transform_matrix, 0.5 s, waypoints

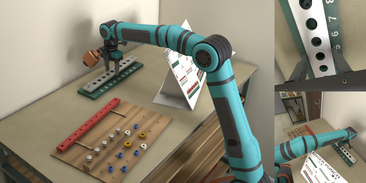R 868 -38 50, 0 0 -100, -100 -7 0, 52. Base. Camera -143 1001 878, 53 -65 -55, -78 -63 0
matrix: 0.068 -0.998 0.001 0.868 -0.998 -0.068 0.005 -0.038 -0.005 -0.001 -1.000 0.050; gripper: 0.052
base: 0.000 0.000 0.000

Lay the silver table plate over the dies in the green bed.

matrix: 0.071 -0.997 0.000 0.868 -0.997 -0.071 -0.003 -0.038 0.003 0.000 -1.000 0.032; gripper: 0.042
